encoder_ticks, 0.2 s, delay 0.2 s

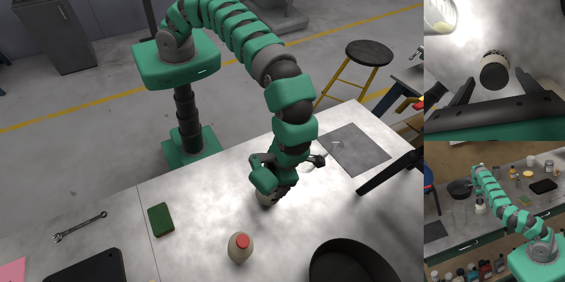R joints -44 27 25 1 -8 31 101, 733 69 117, 0 0 -100, 95 -31 0, 88. Torso joints 438. Camera 915 -201 724, -54 21 -82, 41 91 -3
1550,2350,2335,2056,1957,2403,3197,88,438

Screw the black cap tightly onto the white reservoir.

1511,2329,2353,2048,1899,2425,3189,88,438
